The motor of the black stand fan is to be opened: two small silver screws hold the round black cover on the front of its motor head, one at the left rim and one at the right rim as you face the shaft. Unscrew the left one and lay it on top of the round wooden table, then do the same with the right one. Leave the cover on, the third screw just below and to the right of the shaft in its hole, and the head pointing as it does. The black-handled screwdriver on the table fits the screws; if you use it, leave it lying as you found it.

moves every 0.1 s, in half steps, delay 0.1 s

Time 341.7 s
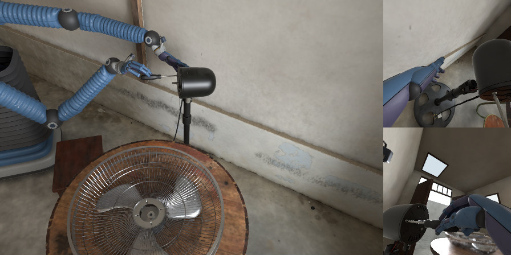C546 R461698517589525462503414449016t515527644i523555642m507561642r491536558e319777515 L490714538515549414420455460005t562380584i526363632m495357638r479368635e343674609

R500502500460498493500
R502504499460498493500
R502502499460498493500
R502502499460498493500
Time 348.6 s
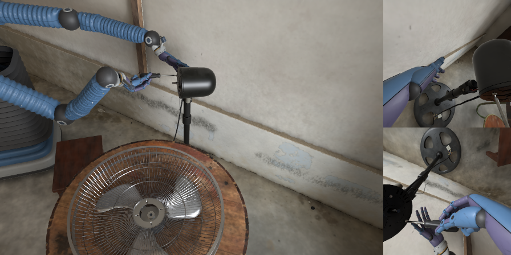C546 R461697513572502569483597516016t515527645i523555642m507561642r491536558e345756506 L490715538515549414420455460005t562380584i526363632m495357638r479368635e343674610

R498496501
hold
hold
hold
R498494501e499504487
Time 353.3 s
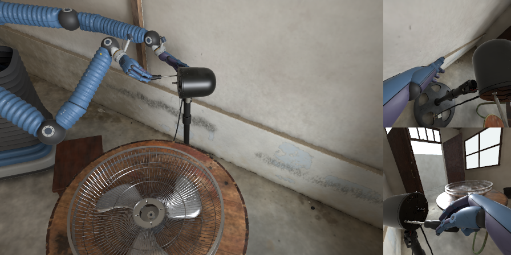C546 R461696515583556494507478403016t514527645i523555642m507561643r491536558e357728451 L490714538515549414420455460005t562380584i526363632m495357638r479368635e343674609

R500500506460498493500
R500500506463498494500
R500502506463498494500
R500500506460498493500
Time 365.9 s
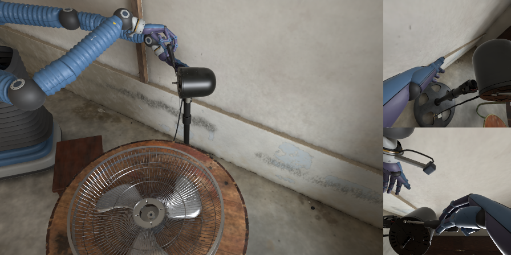C546 R486666521556573460577472557016t515527644i523555641m507561643r491536558e364658434 L490715538515549414420455460005t562380584i526363632m495357638r479368635e343673611

hold
R496496502
hold
R496496502
R494496502
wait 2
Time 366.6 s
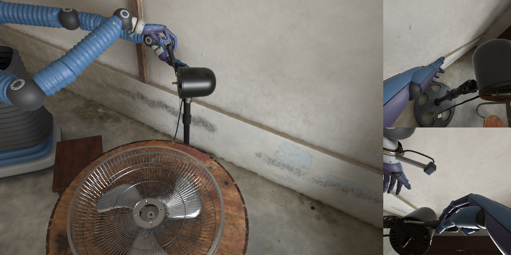C546 R485666521556573460577472557016t515527644i523555641m507561643r491536558e364659434 L490715538515549414420455460005t562380584i526363632m495357638r479368635e343673611

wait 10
R496496502
hold
hold
hold
hold
Ri499493498m499481490
hold
hold
hold
R496494502
hold
hold
hold
hold
hold
hold
R498494501
R498492501
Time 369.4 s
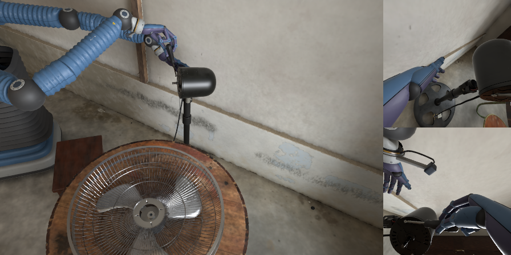C546 R485666521556573460577472557016t515527644i524555642m507561642r491536558e364659434 L490715538515549414420455460005t562380584i526363632m495357638r479368635e343673611

R499486503
R499480503
R496472502
R492468501
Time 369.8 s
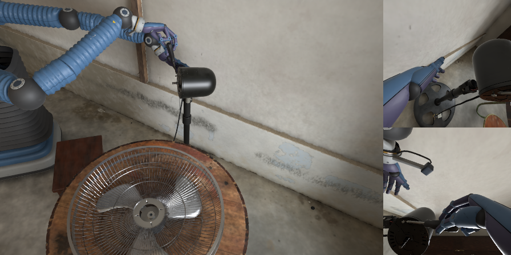C546 R485664521556573460577472557016t515527644i524555642m507561642r491536558e364658434 L490715538515549414420455460005t562380584i526363632m495357638r479368635e343673611

R492476501
R496488502
hold
hold
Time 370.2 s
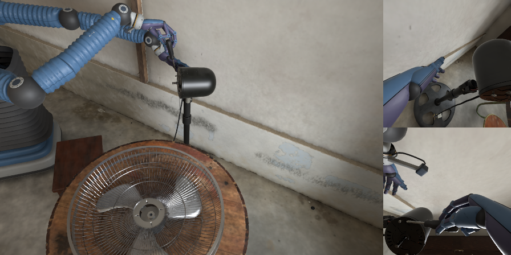C546 R485661521556573460577472557016t515527644i524555642m507561642r491536558e364657434 L490715538515549414420455460005t562380584i526363632m495357638r479368635e343673611

R496494502
L490492502
hold
hold
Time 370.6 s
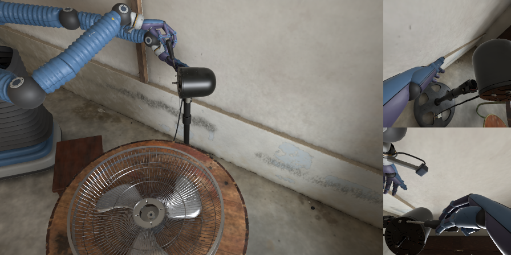C546 R485661521556573460577472557016t515527644i524555642m507561642r491536558e364657434 L489714538515549414420455460005t562380584i526363632m495357638r479368635e343673611

R478494498506506498500
R456492492513512495500e488508477
R431492485520516492500e479512459
R419492482524520490500
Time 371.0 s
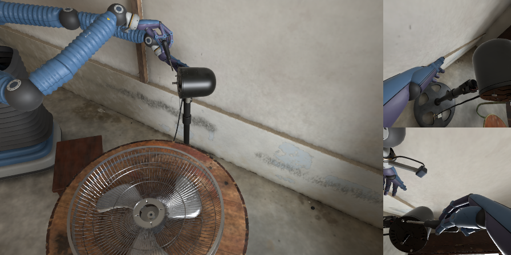C546 R479660520556574462579466550016t515527644i524555642m507561642r491536558e362657432 L490715538515549414420455460005t562380584i526363632m495357638r479368635e343673611

R426504468528524489500
R444512458528526489500
R459518448528524489500
R467522446528524489500e472532458
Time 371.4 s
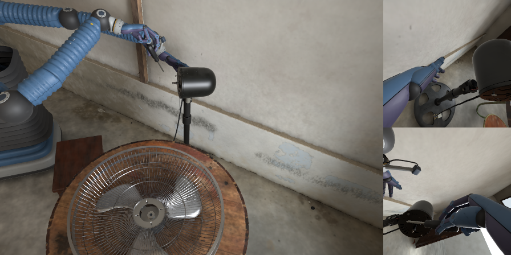C546 R465662513556576467582451528016t515527644i524555642m507561642r491536558e356662421 L489714538515549414420455460005t562380584i526363632m495357638r479368635e343673611

R471522441528524489500e470528458
R472522442528524489500e467524457
R471522441528524489500
R469522441528524489500
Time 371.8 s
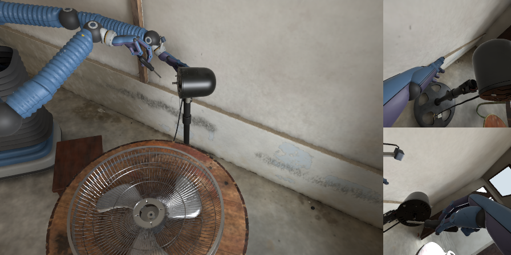C546 R459668500558577474580440503016t515527644i524555642m507561642r491536558e349667411 L489714538515549414420455460005t562380584i526363632m495357638r479368635e343673611

R468524444528526489500
R470524443528526489500
R472524442528524489500
R470522443528524489500
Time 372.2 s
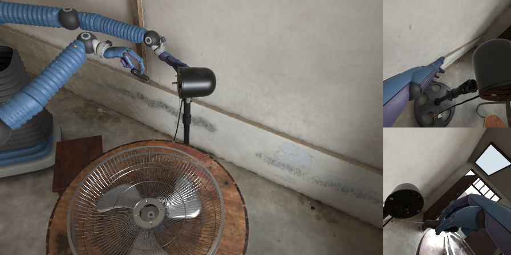C546 R453674488561577479573436475016t515527644i524555642m507561642r491536558e341672402 L489715538515549414420455460005t562380584i526363632m495357638r479368635e343673611

R469522441528524489500t503526498
R471522441528524489500e462510466
R470524443528524489500e464506470
R468522444528526489500
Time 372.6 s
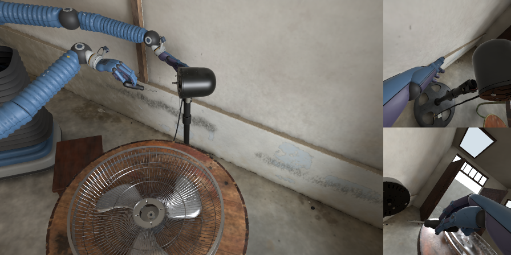C546 R448680475564575484560438450016t516527645i524555642m507561642r491536558e333675395 L489714538515549414420455460005t562380584i526363632m495357638r479368635e343673611

R469522441528524489500
R470524443526524489500
R472524442526524489500
R471522445528524489500
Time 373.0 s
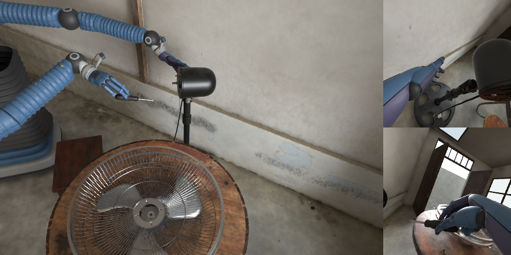C546 R442686463568572487544446429016t516527645i524555642m507561642r491536558e324676388 L489714538515549414420455460005t562380584i526363632m495357638r479368635e343673611

R469524441528524489500
R469528441528526489500
R469536441528526489500
R472546438528524489500t501526497i498492497
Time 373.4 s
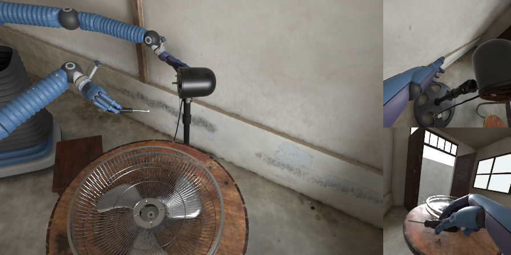C546 R436692451573568489525459412016t516527645i524555642m507561642r491536558e316676382 L489714538515549414420455460005t562380584i526363632m495357638r479368635e343673611

R473552433528524489500t500522498i498494498m499483491
R470556432528524489500t500524498i498493498m499482491
R470556432528524489500t501526497i498493497m499482490
R472556432528524489500
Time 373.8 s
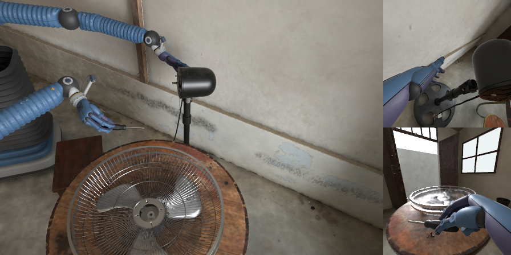C546 R430704436577563490506477403016t515527644i523555642m506561642r491536558e306675377 L489714538515549414420455460005t562380584i526363632m495357638r479368635e343673611

R473558433528524489500
R473564435526522489500
R481570449518516492500
R490570465512510497500
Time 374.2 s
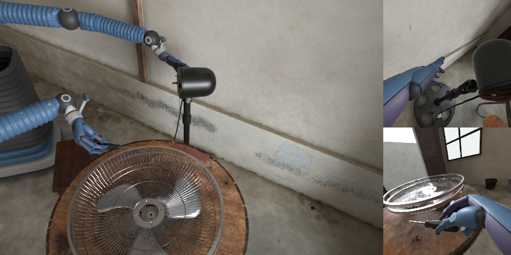C546 R425718422581558489489496401016t515527644i523556642m506561642r491536558e296671372 L489714538515549414420455460005t562380584i526363632m495357638r479368635e343673611

R498558479
R500542489502502499500
R499520498
Rt500517499i500495498m500485492
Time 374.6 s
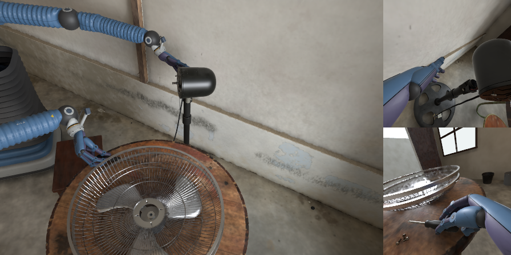C546 R425730418581558489486500401016t515527644i523556642m506561642r491536558e295672372 L489714538515549414420455460005t562380584i526363632m495357638r479368635e343674610

Rt500518499 L493494503
Rt500521499i499494498m500483492
R498496501t500524498i498493497m499482491
Rt501526498i498492497
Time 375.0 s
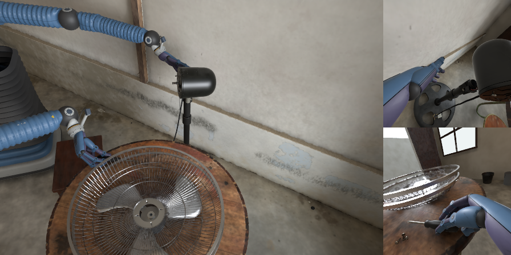C546 R425730418581558489486500401016t515527644i523555642m507561642r491536558e295672372 L489714538515549414420455460005t562380584i526363632m495357638r479368635e343674610

hold
Rm500481491
hold
hold
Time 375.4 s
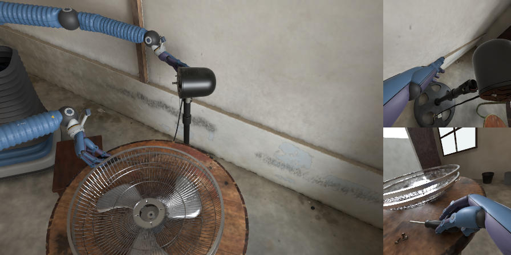C546 R425730418581558489486500401016t514527645i523555642m506561642r491536558e295672372 L489714538515549414420455460005t562380584i526363632m495357638r479368635e343674610

hold
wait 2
R500498500
R502500499
R504502498
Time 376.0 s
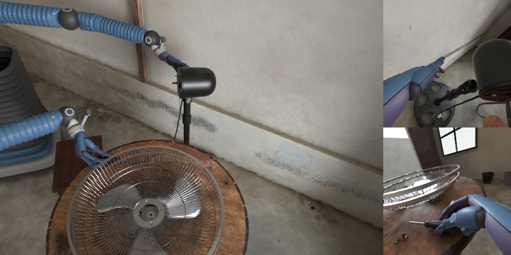C546 R425731418581558489486500401016t514527645i523555642m507562642r491536558e295672372 L489714538515549414420455460005t562380584i526363632m495357638r479368635e343674610

R502502499
R500502500
R498502501
R498494501 L493496503
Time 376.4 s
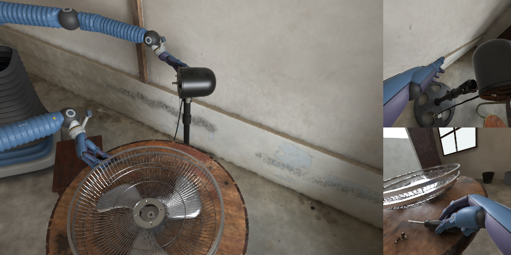C546 R426732418581558489486500401016t514527645i523555642m507561642r491536558e296673372 L489714538515549414420455460005t562380584i526363632m495357638r479368635e343674610

R498494501
hold
hold
hold
hold
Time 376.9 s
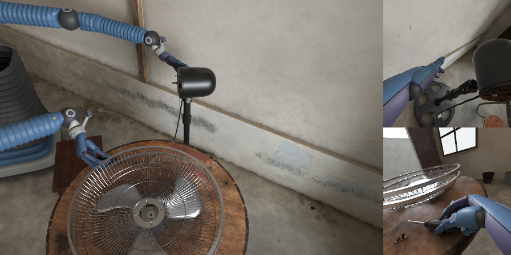C546 R426732418581558489486500401016t514527645i523555642m507561642r491536558e296673372 L490715538515549414420455460005t562380584i526363632m495357638r479368635e343674610

Rt502522498i499494498m499484493
Rt501509500i500497499m500493497
Rt500499500i500501500m500499500
Rm500501500
hold
Rt500500501i500501500m500501499
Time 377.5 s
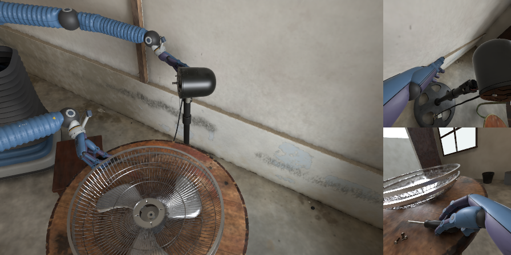C546 R426732418581558489486500401020t515525645i523556642m507563643r491536558e296673372 L490715538515549414420455460005t562380584i526363632m495357638r479368635e343674610

Rt500498500i500503500m500502499
Rt500493500i500508500m500506499r500499502
Rt500488499i500511500m500509500r500498506
Rt500489499i500511500m499508500r500498506
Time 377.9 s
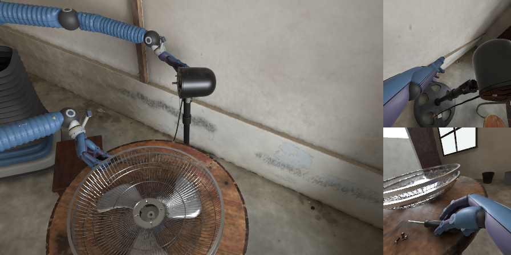C546 R426732418581558489486500401025t514523645i523560642m507566642r491536558e296673372 L490715538515549414420455460005t562380584i526363632m495357638r479368635e343674610

Rm499504500r500498507
Rm499500500r500498506
Rm500498500r500498505
Rr500499504
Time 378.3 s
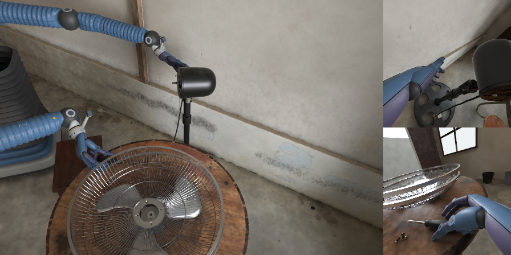C546 R426732418581558489486500401044t514513644i523571642m506573642r491533567e296673372 L490715538515549414420455460005t562380584i526363632m495357638r479368635e343674610

hold
hold
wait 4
R498468501t500503500i501498500m500497500
R498438505t500505500i501495500m500494500
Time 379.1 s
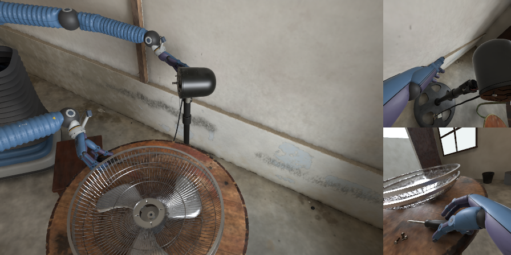C546 R426732418581558489486500401044t514513644i523571642m506572642r491532571e296673372 L490715538515549414420455460005t562380584i526363632m495357638r479368635e343674610

R502408525494496496500t500505500i500491500m500495500
R510394550487494490500t500505500i500496500m500495500
R517402577480490482500t500504500i500495500m500495500
R521416597476488478500t500504501i500499500m500498500
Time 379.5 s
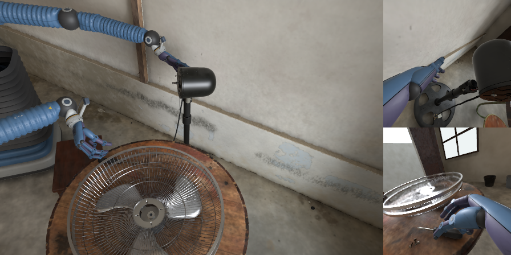C546 R427715423583555488488496401031t515519644i524564642m506566642r491532571e296672373 L489714538515549414420455460005t562380584i526363632m495357638r479368635e343674610

R523426607473486477500t501512500i499494498m500495498r500500497
R523428609470484475500t500501500i499500500m500499500r500499500
R526434610461482475500t500506500i500497500m500497499r500500499e571538542
R530444609451480475500t500494499i501502501m500501501r500500502e571536546
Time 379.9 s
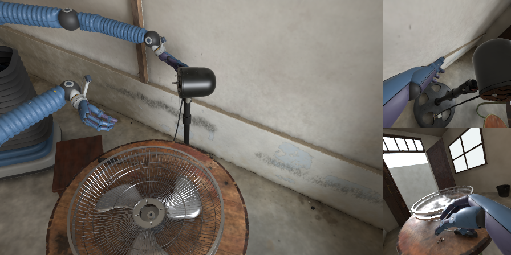C546 R433698444591539488496479402018t515527645i523560641m506561641r491532569e309680379 L490715538515549414420455460005t562380584i526363632m495357638r479368635e343674610

R536460602439480478500t500496500e564534545
R539478594431480481500r500500501e549532536
R538484588428478482500e539524532
R538486586426478483500e533518528
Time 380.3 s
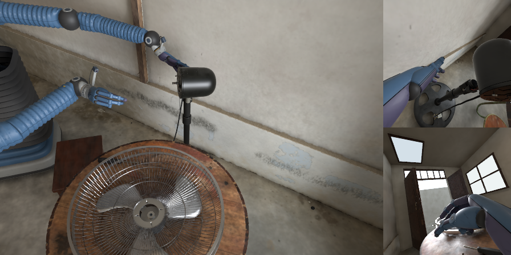C546 R441689465597521489503441419024t515522645i524562642m506561642r491532571e322686388 L490715538515549414420455460005t562380584i526363632m495357638r479368635e343674610

R538486586425478481500e530512525 L492494501
R540486585425478481500e526506522
R538488582426478483500e519502516
R535490574425480486500e516496513
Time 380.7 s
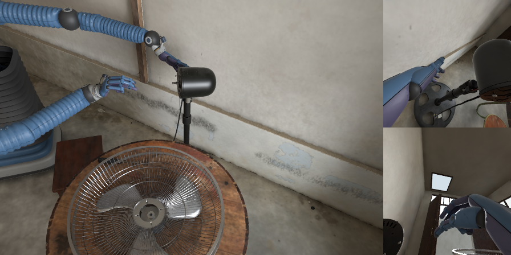C546 R449686483600505497503408462025t515522645i524562642m506561642r491531571e328688392 L490715538515549414420455460005t562380584i526363632m495357638r479368635e343674610

R529500559423484491500e505490502
R524508547422488493500e502484499
R522512537422490493500e498482496
R521512535422490493500e498480496
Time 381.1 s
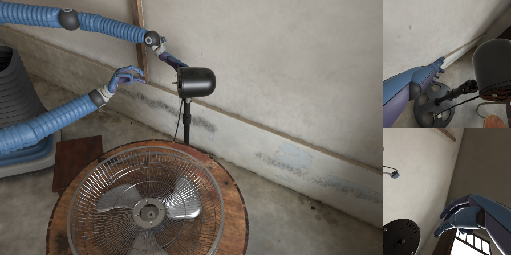C546 R456685496600499506498401516025t515522645i524562642m506561642r491531571e330685393 L490715538515549414420455460005t562380584i526363632m495357638r479368635e343674610

R520512533422492493500e502480499
R520512533422492493500e505480502
R520512533422492493500e509482505
R520512533422494495500e512478508
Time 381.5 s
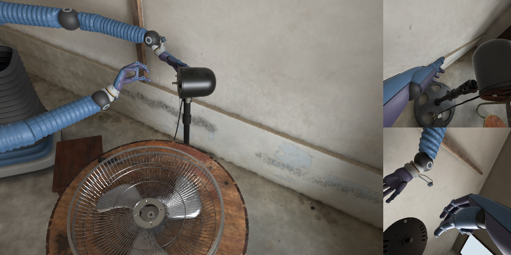C546 R461688504599499512491425566025t515522645i524562642m506561642r491531571e330680392 L490715538515549414420455460005t562380584i526363632m495357638r479368635e343674610

R520512533420494496500e519478514
R517508532424494494500e522474517
R514506523439494495500
R508502514457496496500
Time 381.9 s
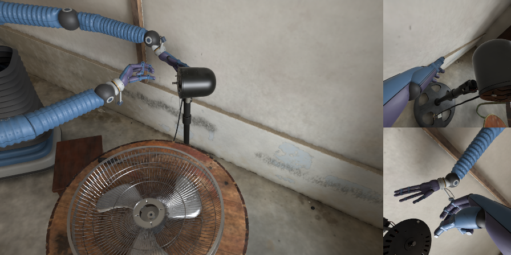C546 R466691511599502516485473595025t515522645i524562642m506561642r491531571e332675394 L490715538515549414420455460005t562380584i526363632m495357638r479368635e343674610

R505502511466498497500
R503500512468498496500
R505500513468500496500
R505500511470500495500e523438523
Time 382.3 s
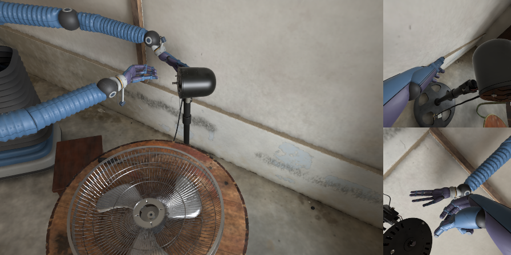C546 R468693513598504518482501598025t515522645i524562642m506561642r491531571e335669396 L490715538515549414420455460005t562380584i526363632m495357638r479368635e343674610

R506500508468500496500e521436524
R505502507468500496500e520432528 Le499510470
R506500504470500495500e521426535
R504502505472500496500
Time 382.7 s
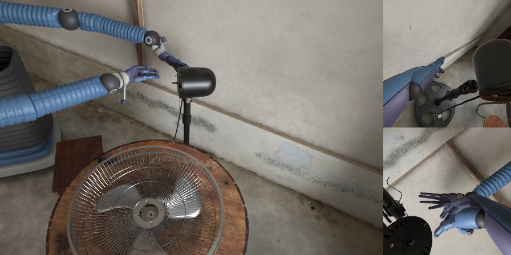C546 R470694514598504517482523596025t515522645i524562642m506561642r491531571e338652401 L490714538515549414420455460005t562380584i526363632m495357638r479368635e343673610

R504498505477500497500
R502498504480500498500
R502500504482500499500
R502498504484500498500
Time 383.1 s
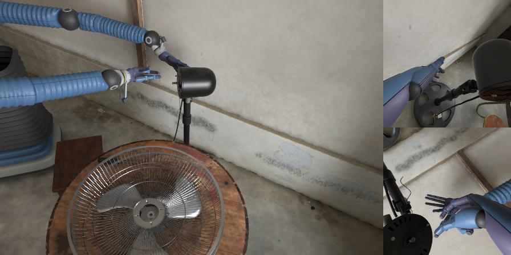C546 R472695515598504517483541590025t515522645i524562642m506561642r491531571e340636407 L490715538515549414420455460005t562380584i526363632m495357638r479368635e343674609

R503498503484500498500e512478523
R503498503484500498500
R502498504484500498500
R502494504483500496500e514488523
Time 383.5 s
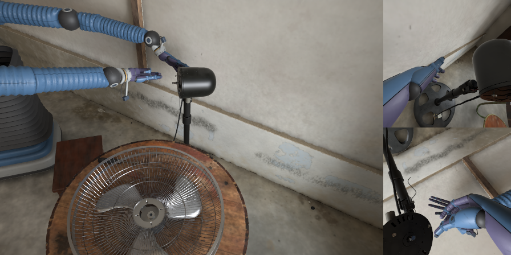C546 R473696515598504517483551584025t515522645i524562642m506561642r491531571e342628413 L490715538515549414420455460005t562380584i526363632m495357638r479368635e343674610

R502496504483500496500e514506514
R503500503484500498500e513510512
R503500503484500498500e514508514
R502498504484500498500e514508514
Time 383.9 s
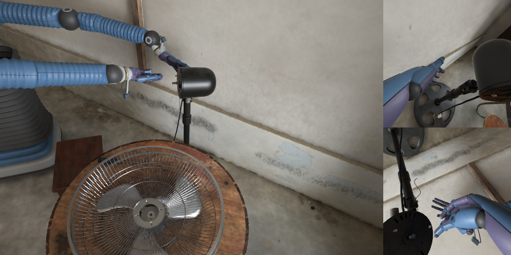C546 R474697515598504517484561577025t515522645i524562642m506561642r491531571e343624416 L490715538515549414420455460005t562380584i526363632m495357638r479368635e343674610

R502496504483498496500e514506514
R502498504483498496500e515506515
R504498505483500496500e517504519
R504500505484500498500e515500520
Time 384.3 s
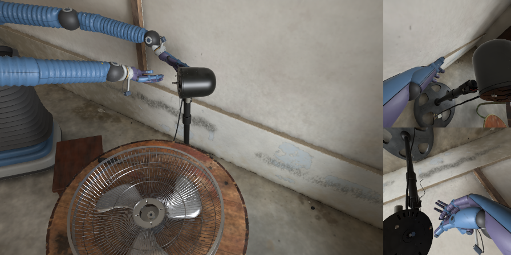C546 R475697516598504517485570570025t515522645i524562642m506561642r491531571e344623418 L490714538515549414420455460005t562380584i526363632m495357638r479368635e343673610

R502498504484500498500e515500520
R501498502481498497500e515498522
R515500505470498495500e525492539
R532500509453498491500e536486561
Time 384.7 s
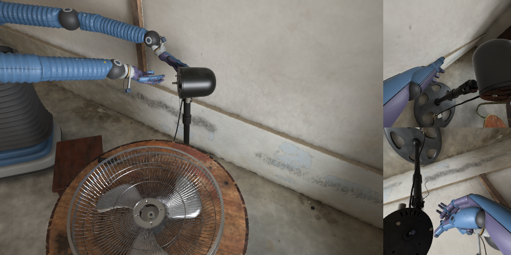C546 R476698516598504517486579560025t515522645i524562642m506561642r491531571e345622421 L490715538515549414420455460005t562380584i526363632m495357638r479368635e343674610

R538502513453498491500e538488566
R532500510463500494500e533494558
R519496505477500497500e523500540
Re514502523
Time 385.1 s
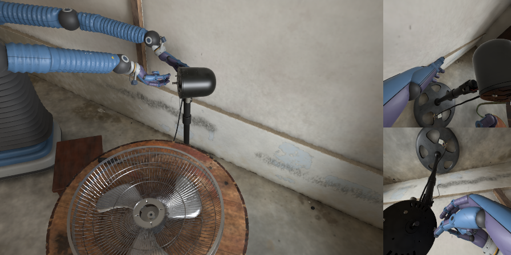C546 R483699518598504518490594534025t515522645i524562642m506561642r491531571e351618431 L490715538515549414420455460005t562380584i526363632m495357638r479368635e343674610

hold
R496494502 L490492502
hold
hold
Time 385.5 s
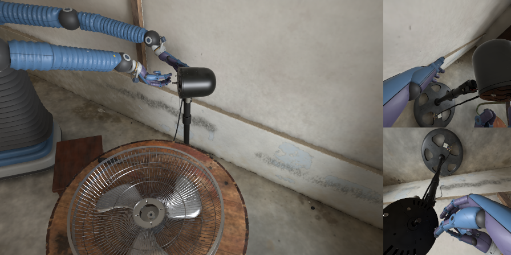C546 R484699518598505517490595530025t515522645i524562642m506561642r491531571e351618433 L490714538515549414420455460005t562380584i526363632m495357638r479368635e343673610

hold
hold
hold
L493494503
hold
